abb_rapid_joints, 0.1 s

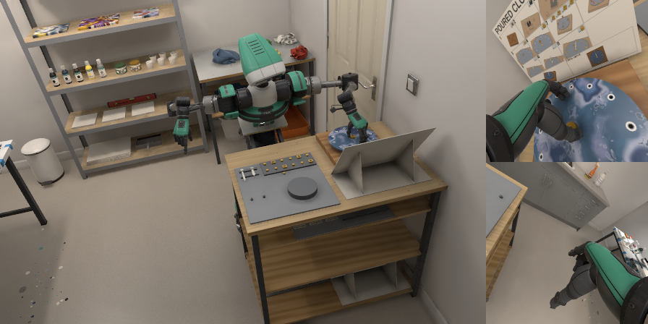R joints 118 106 -71 121 83 -90 32, 400 -475 177, -1 0 -100, 94 -35 0, 70, tips 15 -12 123, 16 102 125, 6 44 74, -10 40 66, -22 39 60. L joints 87 84 -60 118 65 -80 54, 522 375 80, 0 -1 -100, -94 -35 1, 72, tips 19 0 124, 24 -87 125, 6 -87 125, -10 -40 66, -21 -39 59. Torso joints 158. Base. Camera 2097 -416 1246, -80 10 -59, 21 97 -12
T_ROB_R: MoveAbsJ [117.9,106.4,-70.8,120.7,82.8,-89.6,31.8], vmax, fine, tool0;
T_ROB_R: g_MoveTo 70.1;
T_ROB_R: Set_thumb [15.3,-12.0,123.1];
T_ROB_R: Set_index [15.5,102.4,124.8];
T_ROB_R: Set_middle [6.3,43.8,74.2];
T_ROB_R: Set_ring [-9.7,39.8,66.5];
T_ROB_R: Set_little [-21.6,39.1,60.1];
T_ROB_L: MoveAbsJ [87.0,83.5,-60.5,117.5,65.0,-80.0,53.8], vmax, fine, tool0;
T_ROB_L: g_MoveTo 72.0;
T_ROB_L: Set_thumb [18.6,0.1,123.7];
T_ROB_L: Set_index [23.8,-86.9,125.1];
T_ROB_L: Set_middle [6.1,-86.9,125.2];
T_ROB_L: Set_ring [-9.7,-40.4,66.0];
T_ROB_L: Set_little [-21.4,-39.5,59.1];
Set_torso [158.4];
Set_base [0.0,0.0,0.0];

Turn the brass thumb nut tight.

T_ROB_R: g_MoveTo 69.8;
T_ROB_R: Set_thumb [15.7,-11.6,123.1];
T_ROB_R: Set_index [15.4,105.3,123.7];
T_ROB_R: Set_middle [6.2,43.9,73.9];
T_ROB_R: Set_ring [-9.7,39.9,66.4];
T_ROB_R: Set_little [-21.4,39.1,60.0];
T_ROB_L: MoveAbsJ [86.7,85.0,-60.4,118.5,65.7,-79.5,53.5], vmax, fine, tool0;
T_ROB_L: g_MoveTo 72.2;
T_ROB_L: Set_thumb [14.0,0.6,123.5];
T_ROB_L: Set_index [23.7,-86.8,125.0];
T_ROB_L: Set_middle [6.0,-87.1,125.2];
T_ROB_L: Set_ring [-9.7,-40.6,65.6];
T_ROB_L: Set_little [-21.6,-39.0,59.1];
Set_base [0.2,0.1,0.0];
